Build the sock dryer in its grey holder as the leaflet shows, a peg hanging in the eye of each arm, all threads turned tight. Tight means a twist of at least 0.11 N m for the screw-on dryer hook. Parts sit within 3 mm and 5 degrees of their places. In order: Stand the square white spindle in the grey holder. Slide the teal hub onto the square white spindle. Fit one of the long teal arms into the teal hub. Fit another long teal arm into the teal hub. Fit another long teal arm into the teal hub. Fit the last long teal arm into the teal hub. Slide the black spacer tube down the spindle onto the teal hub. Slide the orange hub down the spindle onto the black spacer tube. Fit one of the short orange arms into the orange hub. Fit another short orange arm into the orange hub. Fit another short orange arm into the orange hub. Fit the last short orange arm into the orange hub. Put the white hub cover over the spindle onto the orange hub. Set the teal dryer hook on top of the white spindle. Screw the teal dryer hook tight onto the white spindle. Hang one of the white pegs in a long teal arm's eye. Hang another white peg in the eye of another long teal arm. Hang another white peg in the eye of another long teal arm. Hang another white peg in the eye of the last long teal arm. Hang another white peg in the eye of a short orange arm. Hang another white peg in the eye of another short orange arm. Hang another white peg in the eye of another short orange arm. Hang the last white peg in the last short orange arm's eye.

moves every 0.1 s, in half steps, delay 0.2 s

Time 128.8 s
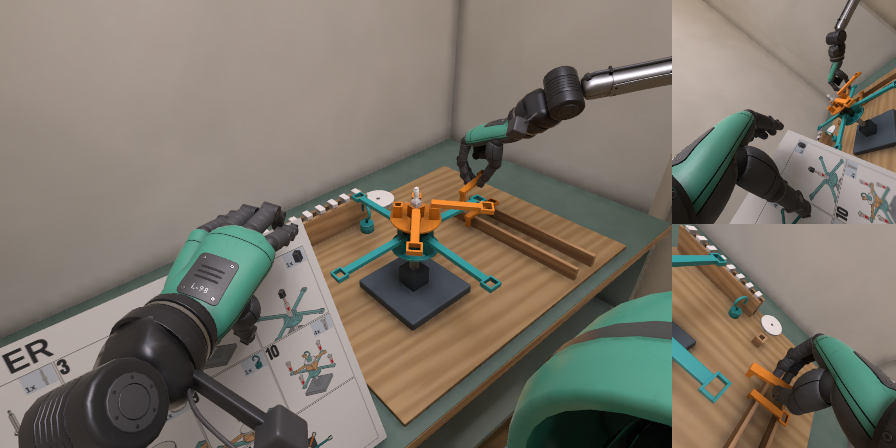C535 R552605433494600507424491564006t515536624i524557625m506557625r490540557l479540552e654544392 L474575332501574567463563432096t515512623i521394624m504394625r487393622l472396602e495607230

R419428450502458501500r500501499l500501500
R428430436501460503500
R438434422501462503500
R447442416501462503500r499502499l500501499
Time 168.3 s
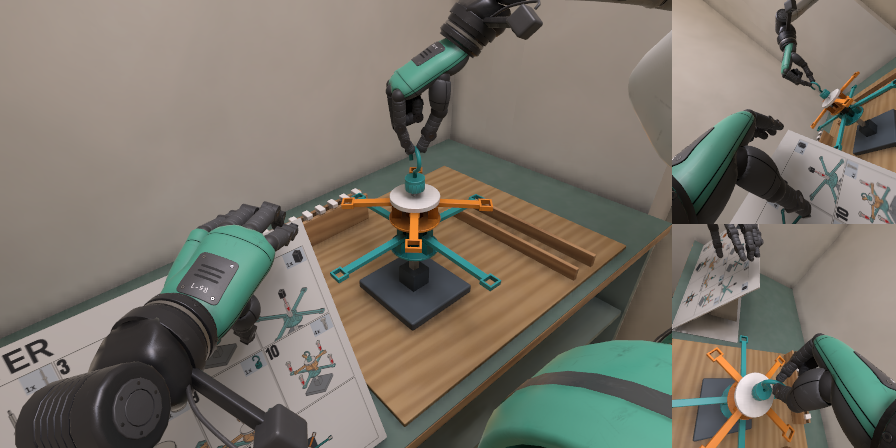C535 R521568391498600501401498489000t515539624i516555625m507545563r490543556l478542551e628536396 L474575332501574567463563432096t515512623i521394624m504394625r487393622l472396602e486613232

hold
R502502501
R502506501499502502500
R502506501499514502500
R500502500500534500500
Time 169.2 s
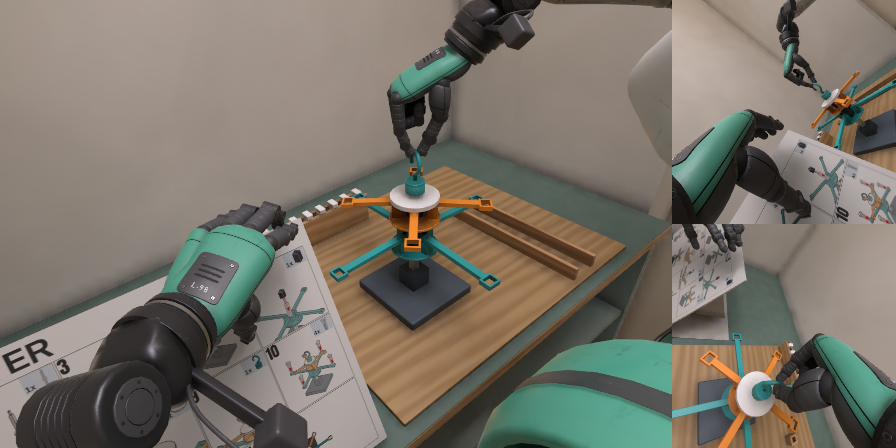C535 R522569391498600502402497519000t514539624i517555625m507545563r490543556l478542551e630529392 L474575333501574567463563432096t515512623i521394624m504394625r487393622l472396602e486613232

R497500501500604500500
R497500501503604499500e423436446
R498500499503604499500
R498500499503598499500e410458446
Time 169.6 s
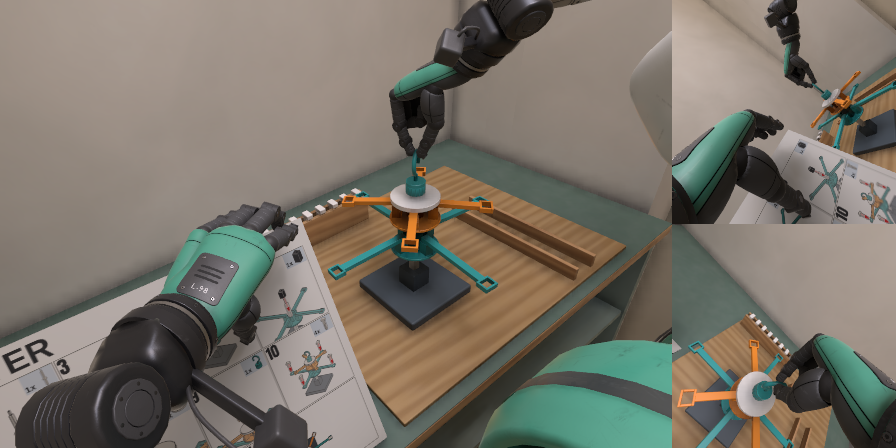C535 R521569391499600503438497578000t514539624i517555625m507545563r490543556l478542551e619516384 L474575332501574567463563432096t515512623i521394624m504394625r487393622l472396602e486613232

R500500500501564498500
R500500500501528498500
Rt504510496
hold
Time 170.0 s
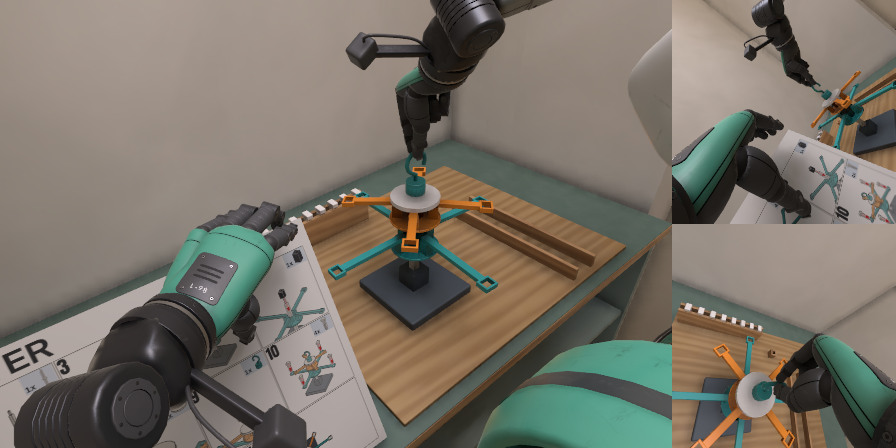C535 R521569391501600504488496599000t514539624i517555625m507545563r490543556l478542551e607511377 L474575332501574567463563432096t515512623i521394624m504394625r487393622l472396602e486613232

hold
hold
Rt503508498i501493498
Rt501503499i500498499
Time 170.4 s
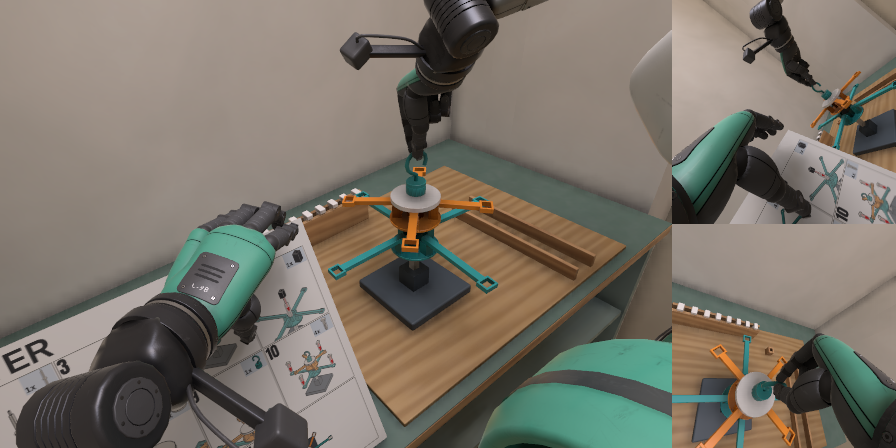C535 R521569391502600504489496599000t514539624i517555625m507545563r490543556l478542551e607511377 L474575332501574567463563432096t515512623i521394624m504394625r487393622l472396602e486613232

Rt500499500i500501500
Rt500499500i500501500
Rt500498500i500502500
Rt501498500i500502500
Rt501494500i499507500m500500502r500499501l500499501
Rt501491500i499510500m500498504r500499502l500500503
Rm500499507r500498506l501498505
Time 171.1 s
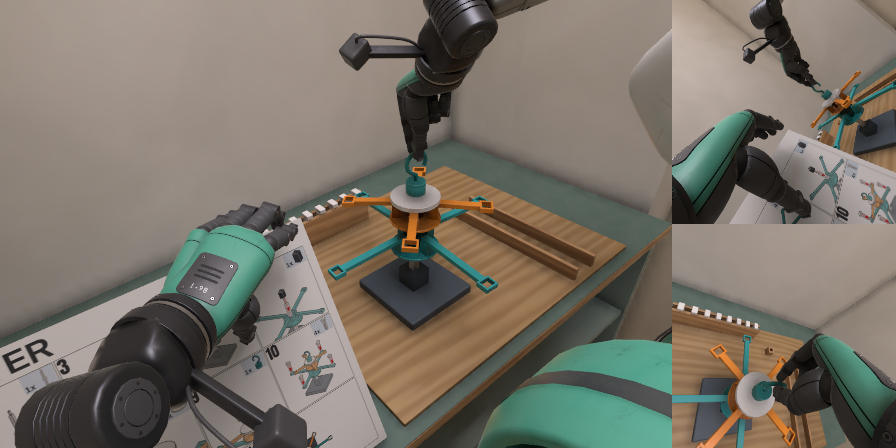C535 R521569391502600504488496599001t514535624i517558625m507545563r490543556l478542551e607511377 L474575332501574567463563432096t515512623i521394624m504394625r487393622l472396602e486613232

Ri499505500m500500504r500499504l500499503
Rm500500503r500497504l501498505
Rm500500502r500498503
R500496500r500499503l501499503
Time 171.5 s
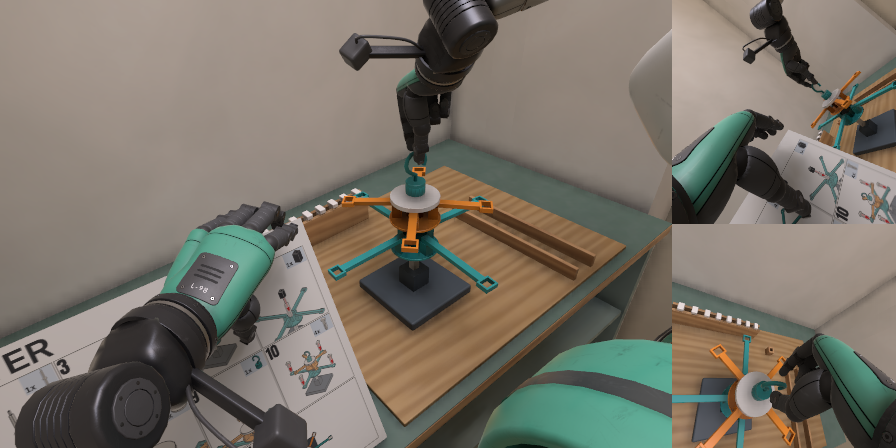C535 R521569391502600504488496599013t515527624i515567625m507544569r490541561l478540555e607511377 L474575332501574567463563432096t515512623i521394624m504394625r487393622l472396602e486613232

R500476500t500499501m499500502r500500502l500500502
R500458500m499500502r500500502
R501464498m500500502r500500502e504500501
R501484498m500500502r500501501
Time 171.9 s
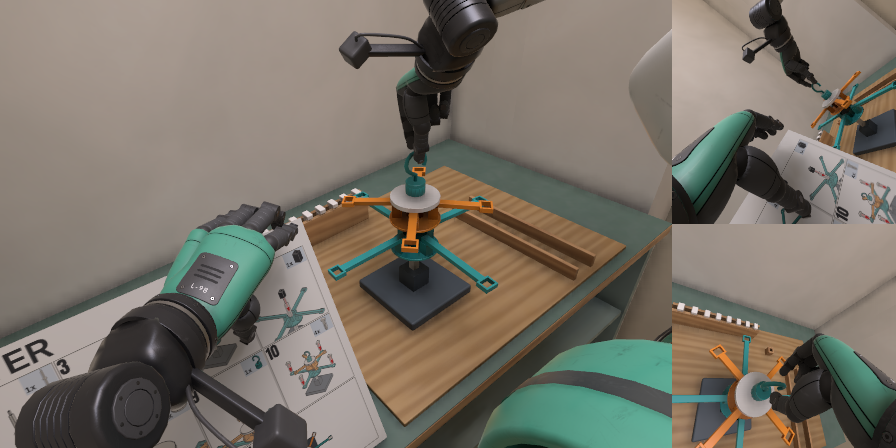C535 R521567391502600504489496599014t515526624i515567625m506543571r490539564l478539559e608510376 L474575332501574567463563432096t515512623i521394624m504394625r487393622l472396602e486613232

Rm500500502r500501501
Rm500501502
hold
Rt500499500i500502501
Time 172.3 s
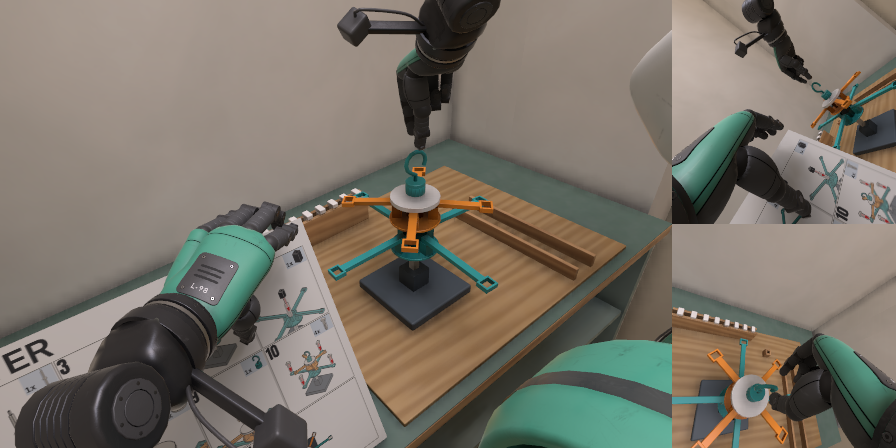C535 R521563391502600504489496599014t515526625i515567625m506543574r490540566l478539560e608510377 L474575332501574567463563432096t515512623i521394624m504394625r487393622l472396602e486613232

Rt500491501i500511502m499501511r500499505l501499501
Rt500478502i501522502m498509532r499502527l502497513
Rt500468500i504531499m497537548r496528551l499509538
Rt501470497i502524498m498560539r497559549l493541547
Ri505517496m499554519r498559529l491562531
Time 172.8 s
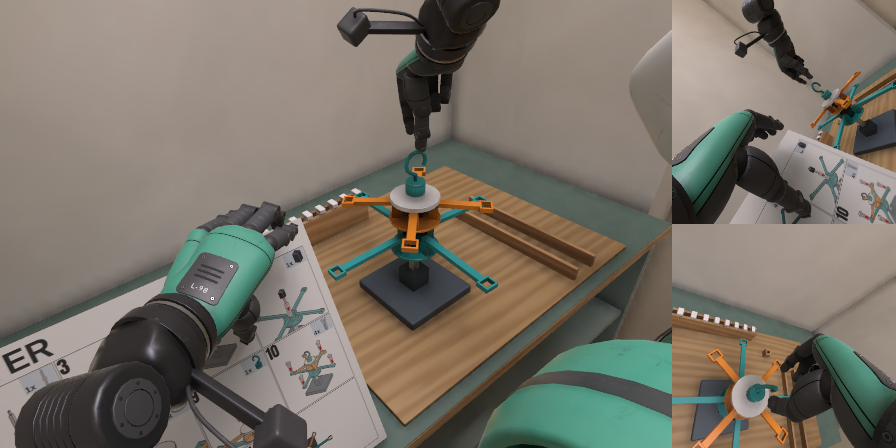C535 R521563391502600504488496599038t515512627i516584628m505546596r490538582l480536567e608510377 L474575332501574567463563432096t515512623i521394624m504394625r487393622l472396602e486613232

Ri503507498r501536507l494555506
Rt500497499r501515499l499527495
Rr500509498l501511495
R500502500500478500500t500505502i500495501m500494500r500497499l501493503
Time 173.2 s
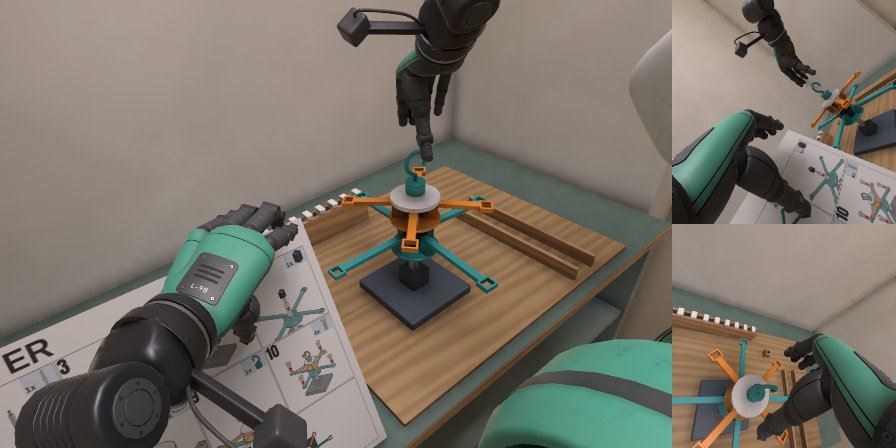C535 R521563391502600504488496599096t515488623i520603625m504605626r488599623l472597606e608510377 L474575332501574567463563432096t515512623i521394624m504394625r487393622l472396602e486613232

R500508500497436501500t500511501i500488501m500488500r500490499l500490504
R502516501496404501500t500515501i500489500m500488500r500488500e583544556
R504526501496392501500i501493499m500488500r500489500l500490502e584560558
R502536501496390499500i500493499m500488500r500488500l500488500e572572556
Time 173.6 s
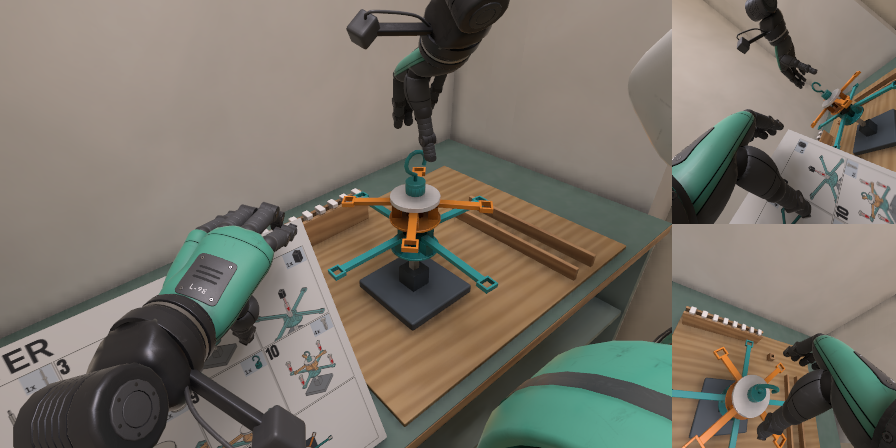C535 R521565391501600503462497593088t515494624i520595627m504597625r488595622l472592608e616515383 L474575332501574567463563432096t515512623i521394624m504394625r487393622l472396602e486613232

R500542500496388499500t499504498i500489500m500488500r500488500l500488500e558584556
R499544502496388499500t499508500i500488500m500488500r500488500l500496500e537584549
R499546502496390501500t500512500i500488500m500488500r500495500l500497500e518584543
R501546503497390501500t500512500i500494500m500495500r500495500l500498500e494582538
